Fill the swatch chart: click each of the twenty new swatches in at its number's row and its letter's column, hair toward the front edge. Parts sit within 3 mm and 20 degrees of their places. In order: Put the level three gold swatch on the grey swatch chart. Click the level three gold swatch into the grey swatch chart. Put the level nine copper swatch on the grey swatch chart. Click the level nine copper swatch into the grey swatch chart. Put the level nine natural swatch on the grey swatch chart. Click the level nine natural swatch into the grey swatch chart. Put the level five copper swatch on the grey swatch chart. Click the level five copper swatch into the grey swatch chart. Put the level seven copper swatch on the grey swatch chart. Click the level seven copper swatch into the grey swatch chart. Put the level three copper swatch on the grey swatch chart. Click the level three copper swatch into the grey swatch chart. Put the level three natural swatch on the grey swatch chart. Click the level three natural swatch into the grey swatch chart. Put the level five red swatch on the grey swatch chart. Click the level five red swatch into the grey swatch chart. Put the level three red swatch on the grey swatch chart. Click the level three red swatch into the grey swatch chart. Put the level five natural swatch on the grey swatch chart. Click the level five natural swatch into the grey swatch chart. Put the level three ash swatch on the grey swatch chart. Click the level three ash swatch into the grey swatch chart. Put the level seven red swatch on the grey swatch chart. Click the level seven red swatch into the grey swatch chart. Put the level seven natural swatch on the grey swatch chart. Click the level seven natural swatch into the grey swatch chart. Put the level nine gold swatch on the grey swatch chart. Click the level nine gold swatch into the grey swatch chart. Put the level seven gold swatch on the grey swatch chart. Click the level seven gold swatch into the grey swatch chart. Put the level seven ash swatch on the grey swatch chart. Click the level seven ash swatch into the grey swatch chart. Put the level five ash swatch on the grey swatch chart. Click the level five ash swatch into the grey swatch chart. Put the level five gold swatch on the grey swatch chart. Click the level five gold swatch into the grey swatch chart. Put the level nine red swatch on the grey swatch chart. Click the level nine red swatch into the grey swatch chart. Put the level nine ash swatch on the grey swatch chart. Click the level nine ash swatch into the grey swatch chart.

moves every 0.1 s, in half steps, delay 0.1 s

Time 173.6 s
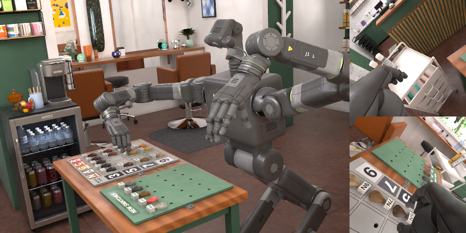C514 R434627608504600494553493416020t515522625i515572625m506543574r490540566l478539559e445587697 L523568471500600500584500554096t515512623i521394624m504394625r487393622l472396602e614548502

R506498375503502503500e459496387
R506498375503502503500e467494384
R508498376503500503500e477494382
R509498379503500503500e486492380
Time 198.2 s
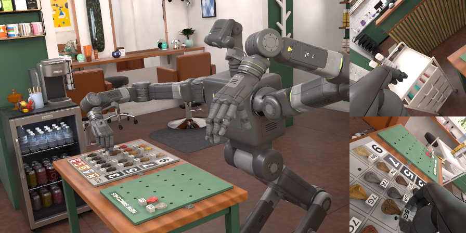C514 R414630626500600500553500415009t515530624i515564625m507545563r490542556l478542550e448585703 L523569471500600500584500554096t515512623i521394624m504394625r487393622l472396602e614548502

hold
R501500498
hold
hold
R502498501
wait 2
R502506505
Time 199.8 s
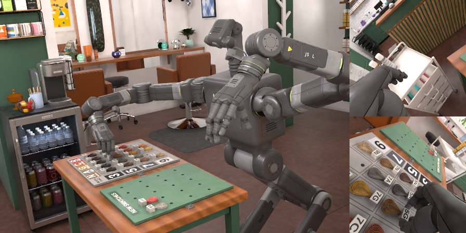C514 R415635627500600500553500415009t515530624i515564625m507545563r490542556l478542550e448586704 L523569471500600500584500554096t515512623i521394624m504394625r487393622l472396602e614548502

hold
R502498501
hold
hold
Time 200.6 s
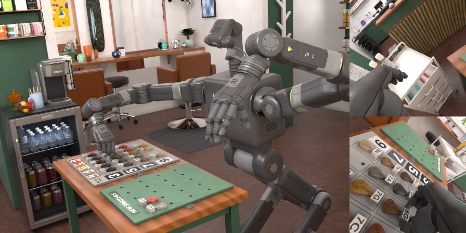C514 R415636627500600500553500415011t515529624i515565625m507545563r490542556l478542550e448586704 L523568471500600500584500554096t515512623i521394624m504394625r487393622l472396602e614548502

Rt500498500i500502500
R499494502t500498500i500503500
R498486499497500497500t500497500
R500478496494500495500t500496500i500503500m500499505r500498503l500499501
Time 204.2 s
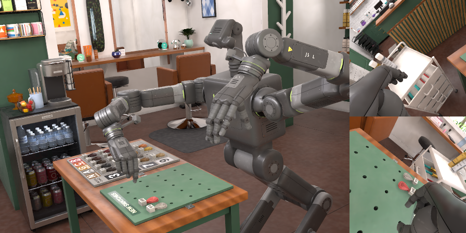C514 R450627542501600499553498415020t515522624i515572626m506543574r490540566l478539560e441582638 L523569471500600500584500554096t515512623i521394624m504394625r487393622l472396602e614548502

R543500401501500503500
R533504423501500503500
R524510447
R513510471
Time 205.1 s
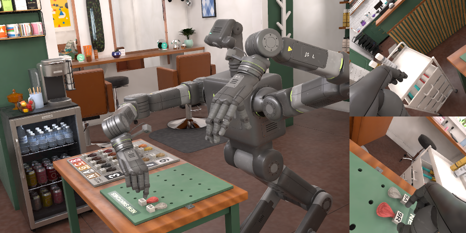C514 R458629523500600500553500415020t515522624i515572626m506543574r490540566l478539560e450582619 L523569471500600500584500554096t515512623i521394624m504394625r487393622l472396602e614548502

hold
R500498504
hold
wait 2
R501512503
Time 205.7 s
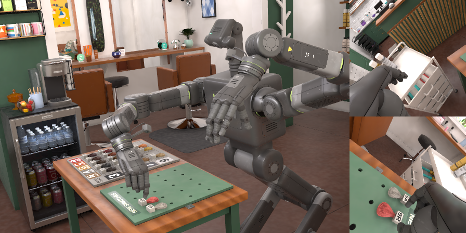C514 R458629523500600500553500415020t515522624i515572626m506543574r490540566l478539560e450582619 L523569471500600500584500554096t515512623i521394624m504394625r487393622l472396602e614548502

R501526503t500503500i500495500
R500532504t500505500i500493500
R501526503
R501518503t499504500i500493500
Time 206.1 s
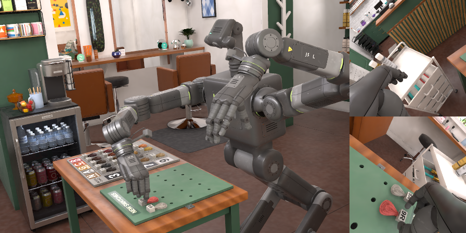C514 R458635523500600500553500415013t516526624i515566626m506543574r490540566l478539560e450586619 L523569471500600500584500554096t515512623i521394624m504394625r487393622l472396602e614548502

R501510503t499504500i500493500
Rt500504500i501493500
Rt501504499i501494498
R501498503t502510497i502489496m500500498r500500498l501500498
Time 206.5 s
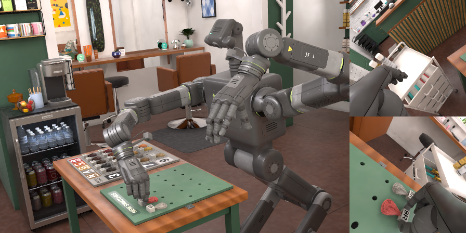C514 R458636523500600500553500415010t515527625i516563627m506543574r490540566l478539560e450587619 L523569471500600500584500554096t515512623i521394624m504394625r487393622l472396602e614548502

R501494503t502517494i503483493m500500497r500500497
R501488503t502518495i503483494l501500497
R501482503t501518495i502482494m500500497r500500497e499484497
R500474504m500500497r500500497l501500497
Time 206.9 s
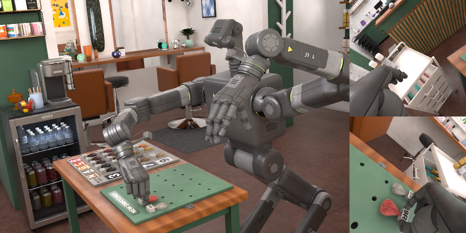C514 R458635523500600500553500415009t515528624i516562626m506543571r490540563l479539557e450585619 L523569471500600500584500554096t515512623i521394624m504394625r487393622l472396602e614548502

R499466508m500500497
R495456531t502518495m500500497r500500497l500500498
R490458561m500500497r500501497l500500498
R481468599
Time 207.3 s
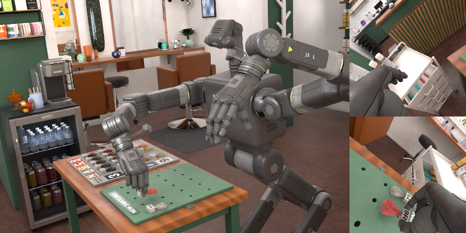C514 R457628529500600500553500415009t515528624i515562626m506544567r490540559l479539554e446581625 L523569471500600500584500554096t515512623i521394624m504394625r487393622l472396602e614548502

R477484624m500500497r500501498l500501498e454490617
R474496640e459494633
R476498641e471498632
R478500641m500501498r500501499l500501499e483504635
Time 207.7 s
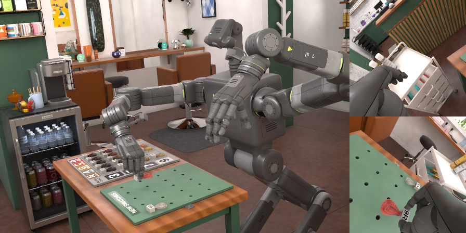C514 R452626554500600499553500415009t515529624i515562626m506544565r490541558l479540552e438580651 L523568471500600500584500554096t515512623i521394624m504394625r487393622l472396602e614548502

R478500641e494504634
R476500641e506504632
R475500642r500501499l500501499e516506630
R475500642e526506626
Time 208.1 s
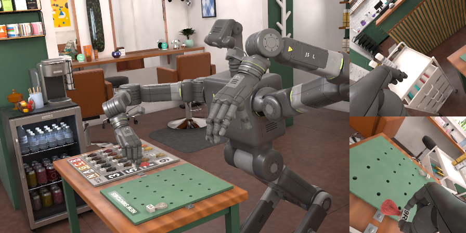C514 R447626582500600499553499415010t515529624i515562626m506545563r490542557l478541551e439581678 L523569471500600500584500554096t515512623i521394624m504394625r487393622l472396602e614548502

R475500642e537504627
R475498642e547502620
R475500642e555502615
R474498640e563498608
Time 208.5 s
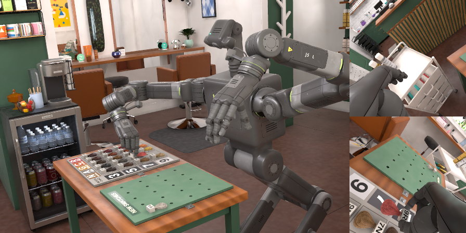C514 R442626610500600499553499415010t515529624i515562626m506545563r490542556l478542551e448582703 L523568471500600500584500554096t515512623i521394624m504394625r487393622l472396602e614548502

R474500640
R474498640
R474500640
R474498640
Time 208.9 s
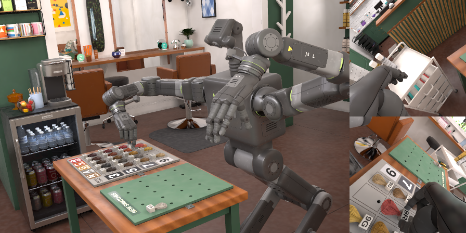C514 R437626638500600499553499415010t515529624i515562626m506545563r490542556l478542551e462581722 L523568471500600500584500554096t515512623i521394624m504394625r487393622l472396602e614548502

R475500638
R477504624
R482508604
R485516572
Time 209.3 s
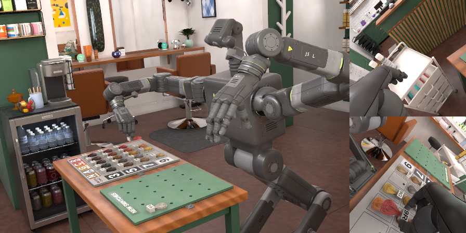C514 R433627663500600499553499415010t515529624i515562626m506545563r490542556l478542551e474579732 L523568471500600500584500554096t515512623i521394624m504394625r487393622l472396602e614548502

R491522544
R495518520
hold
hold
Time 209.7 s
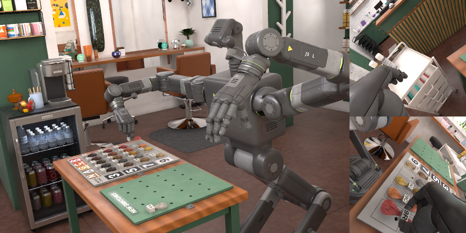C514 R431630669500600500553500415010t515529624i515562626m506545563r490542556l478542551e476579733 L523568471500600500584500554096t515512623i521394624m504394625r487393622l472396602e614548502

hold
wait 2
R497500497
R498500495
hold
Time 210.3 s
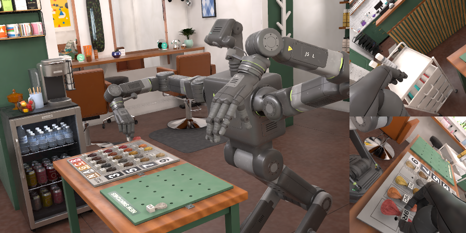C514 R431630668500600500553500415010t515529624i515562626m506545563r490542556l478542551e476579733 L523568471500600500584500554096t515512623i521394624m504394625r487393622l472396602e614548502

hold
R500498500
hold
R501502503
R502510505
R502516505
R501518503
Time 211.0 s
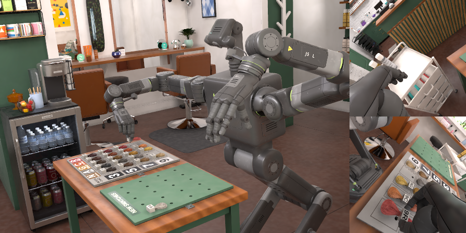C514 R431631669500600500553500415010t515529624i515562626m506545563r490542556l478542551e476579733 L523568471500600500584500554096t515512623i521394624m504394625r487393622l472396602e614548502

R499516502
R500512500
R500510500
R501510498
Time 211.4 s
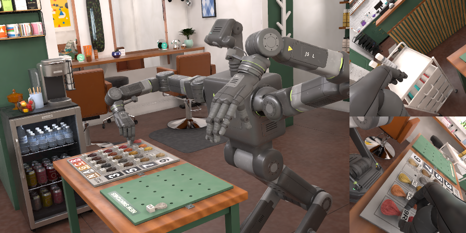C514 R431635669500600500553500415010t515529624i515562626m506545563r490542556l478542551e476579733 L523568471500600500584500554096t515512623i521394624m504394625r487393622l472396602e614548502

hold
R500502500
R500500500
hold
hold
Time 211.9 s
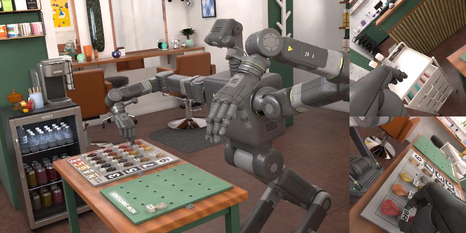C514 R432636669500600500553500415010t515529624i515562626m506545563r490542556l478542551e476579733 L523568471500600500584500554096t515512623i521394624m504394625r487393622l472396602e614548502

R500500500t501509498i501491498
Rt500501500i500499500
Rt500499500i500501500
Rt500498500i500501500
Rt500498500i500502500
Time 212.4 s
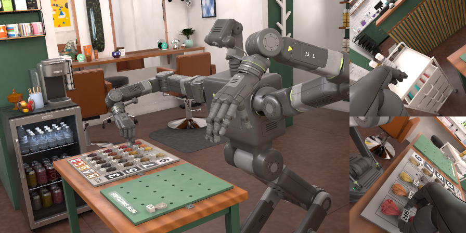C514 R432636669500600500553500415013t515526624i515564626m506545563r490542556l478542551e476579733 L523568471500600500584500554096t515512623i521394624m504394625r487393622l472396602e614548502

R498496499t500497500i500502500
R498488499496500498500t500494500i500509499m500500502r500500503l500499503
R499478497494500495500t500496500i500507499m500499507r500499504
R503474488492500494500t500498500m500500506r500497505l501498506
R510478478492500494500i500501500m500500506r500499506l500499503
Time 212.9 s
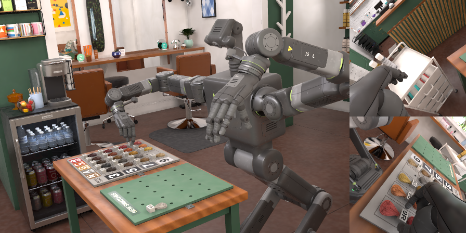C514 R432633669502600497553496415021t515522624i515571625m507544567r490542559l478541553e476579733 L523568471500600500584500554096t515512623i521394624m504394625r487393622l472396602e614548502

R512486473492500494500m500500505l500500503
R509496475493500497500m500500502r500501503l500500502
R506510483m500500502r500500502
R504520491498500499500m500500502
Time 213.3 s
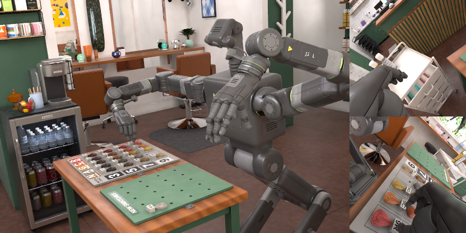C514 R434631664505600492553490416021t515522624i515572625m507544572r490541564l478540557e475579732 L523568471500600500584500554096t515512623i521394624m504394625r487393622l472396602e614548502

R502526496l501500501
R503532499t500501500r500500501
R500534500
R500532500l500499501
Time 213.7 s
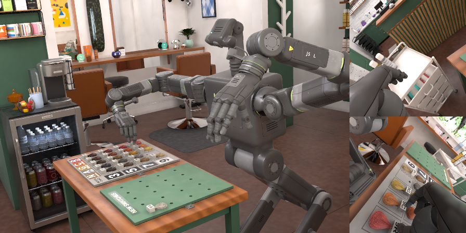C514 R434633663504600492552491415022t514521624i515572625m507544574r490540566l479540559e475579732 L524568471500600500584500554096t515512623i521394624m504394625r487393622l472396602e614548502

hold
Rt501501501
hold
R502518501
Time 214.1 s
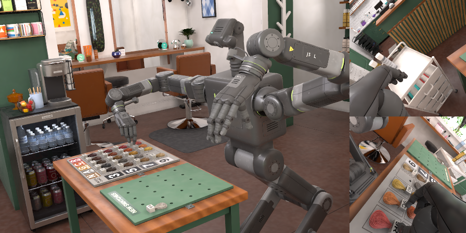C514 R434633664503600493552493415021t515522623i515572625m507544574r490540566l479539559e475579732 L523569471500600500584500554096t515512623i521394624m504394625r487393622l472396602e614548502

R503494499t500501502
R502476495
R502466486
R507470466498500499500t500500499
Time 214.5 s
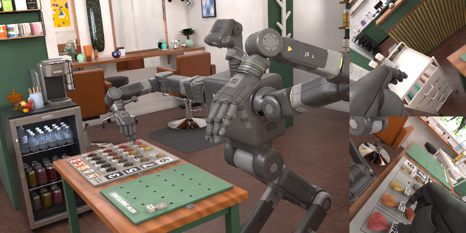C514 R434629662505600492553490416020t515523625i515572625m507544574r490540566l479539559e475579732 L523568471500600500584500554096t515512623i521394624m504394625r487393622l472396602e614548502

R514480434
R520490403502500501500
R524496379
R526500365502500501500e430508442
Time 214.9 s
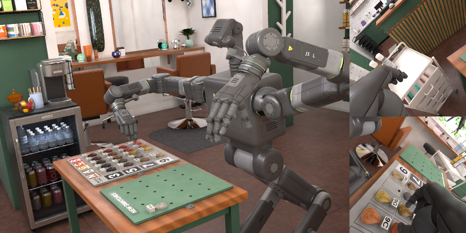C514 R438627645505600493553491416020t515522624i515572625m507544574r490540566l479539559e467581726 L523568471500600500584500554096t515512623i521394624m504394625r487393622l472396602e614548502

R528500361502500501500
R529498359501500503500
R530498362501500503500
R530500362e432500399
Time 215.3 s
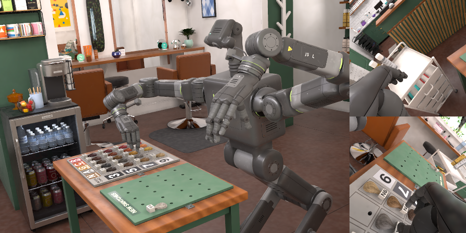C514 R443627617504600495553493416020t515522624i515572625m507544574r490540566l479539559e452582710 L523568471500600500584500554096t515512623i521394624m504394625r487393622l472396602e614548502

R528498361e437496388
R528498361502502501500e443496378
R528500361e453496371
R528500361501500503500e464494367
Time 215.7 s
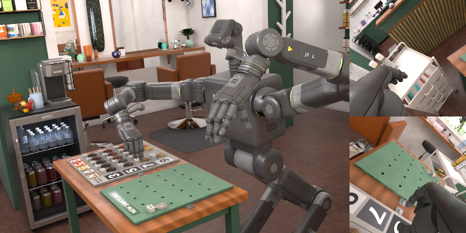C514 R449627589504600496553495415020t515522624i515572625m507544574r490540566l479539559e440581686 L523568471500600500584500554096t515512623i521394624m504394625r487393622l472396602e614548502

R527500363e475494366
R527498363501500503500e487494360
R527498363501502503500e499494361
R528498361501502503500e512494358
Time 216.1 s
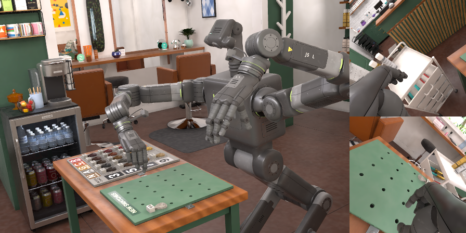C514 R455627561502600498553497415020t515522624i515572625m507544574r490540566l479539559e437580658 L523569471500600500584500554096t515512623i521394624m504394625r487393622l472396602e614548502

R528498361501500503500e524496359
R527498363501500503500e538498359
R526498365e551500358
R525498371499500502500e563502366
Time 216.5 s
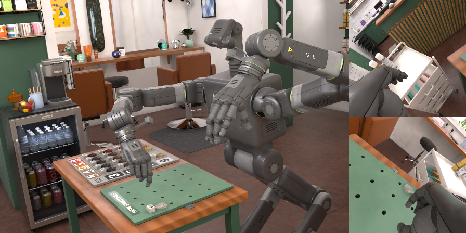C514 R461627532501600500553499415020t515522624i515572625m507544574r490540566l479539559e444579629 L523569471500600500584500554096t515512623i521394624m504394625r487393622l472396602e614548502

R523502387501500503500
R516506411
R510510439
R504510467
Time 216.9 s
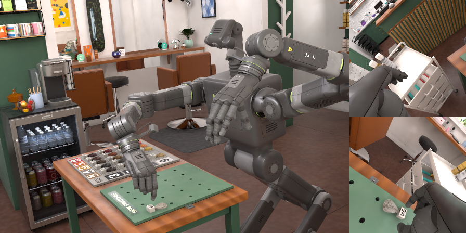C514 R465629513501600501553500415020t515522624i515572625m507544574r490540566l479539559e457581609 L523569471500600500584500554096t515512623i521394624m504394625r487393622l472396602e614548502

R501506487
hold
hold
hold
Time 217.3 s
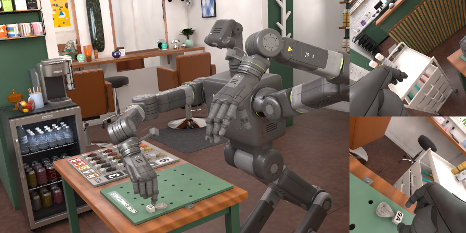C514 R465630511500600500553500415020t515522624i515572625m507544574r490540566l479539559e459582607 L523569471500600500584500554096t515512623i521394624m504394625r487393622l472396602e614548502

hold
hold
R502498505
R501496507
hold
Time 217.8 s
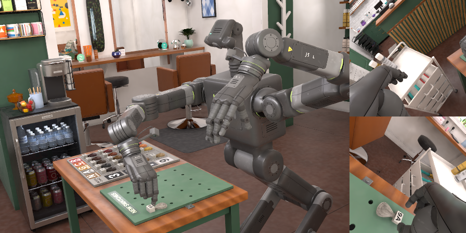C514 R465630511500600500553500415020t515522624i515572625m507544574r490540566l479539559e459582607 L523569471500600500584500554096t515512623i521394624m504394625r487393622l472396602e614548502

hold
hold
R501514503
R501528503t500502500i500497500
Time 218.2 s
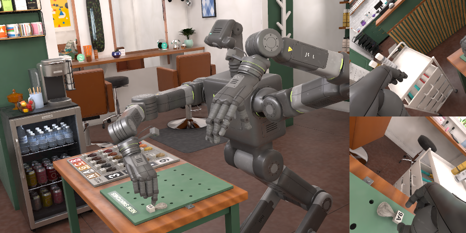C514 R465630512500600500553500415020t515522624i515572625m507544574r490540566l479539559e459582607 L523569471500600500584500554096t515512623i521394624m504394625r487393622l472396602e614548502

R501532503t500504500i500495500
R501526503t500504500i500495500
R501516503t500504500i500495500
R501508503t500504500i500495500
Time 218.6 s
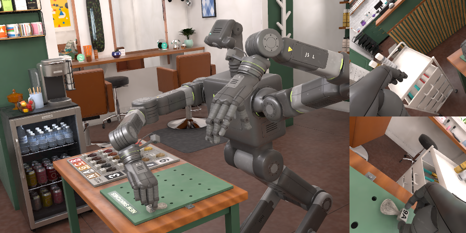C514 R465636512500600500553500415014t515526624i515567626m507544574r490540566l479539559e459585607 L523569471500600500584500554096t515512623i521394624m504394625r487393622l472396602e614548502

Ri500494500
Rt500504500i500494500
R500496504t500503499i500495498
R500494504t501510497i502490496m500500497r500500497l500501498
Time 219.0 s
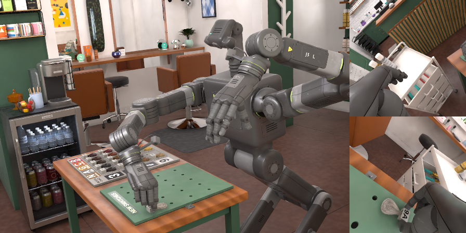C514 R465636512500600500553500415011t515528625i515563626m507544574r490540566l479539559e459586607 L523569471500600500584500554096t515512623i521394624m504394625r487393622l472396602e614548502

R499490502t502516495i503484494l501500497
R499484502t502517495m500500497l501501497
R501472503t501517495m500500497r500500497l501501497
R500462509i502484495m500500497e496474505
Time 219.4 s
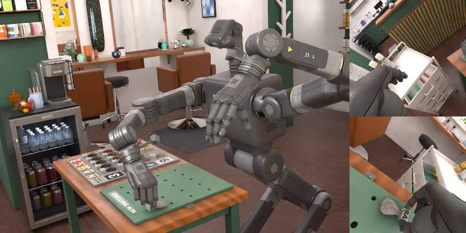C514 R465634512500600500553500415009t515529624i516562625m507544571r491540563l479540556e459584607 L523569471500600500584500554096t515512623i521394624m504394625r487393622l472396602e614548502

R497456531m500500497r499500497l500500498
R493458563m500500497r499500497l500500498
R491472603
R488484633m500500497r500501497l500501498e425482626
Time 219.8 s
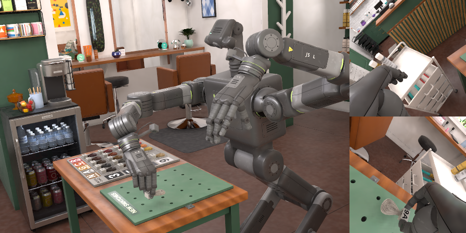C514 R464627522500600500553500415009t515529624i515562625m507544567r490540559l479540554e450579619 L523569471500600500584500554096t515512623i521394624m504394625r487393622l472396602e614548502

R486494647e435486639
R488498648m500500497r500501498l500501498e450490640
R489500646e464498637
R488498648e476500641
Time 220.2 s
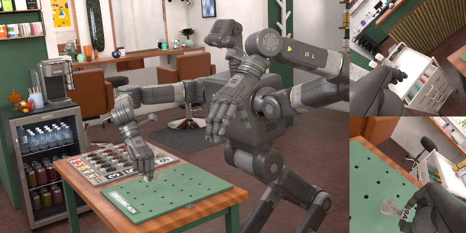C514 R461626551500600500553500415009t515529624i515562625m507544564r490541557l478541551e439577648 L523569471500600500584500554096t515512623i521394624m504394625r487393622l472396602e614548502

R486498647t502516495m500501499r500501499e489502640
R486498647e502502641
R487498646e514504643
R486498647e528506642
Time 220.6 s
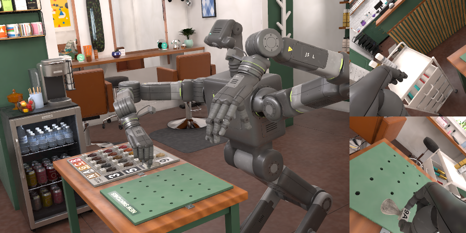C514 R458626580500600499553500415010t515529624i515562625m507545563r490542556l478541551e438578677 L523569471500600500584500554096t515512623i521394624m504394625r487393622l472396602e614549502

R487498646
R486500647
R486500647
R485500645
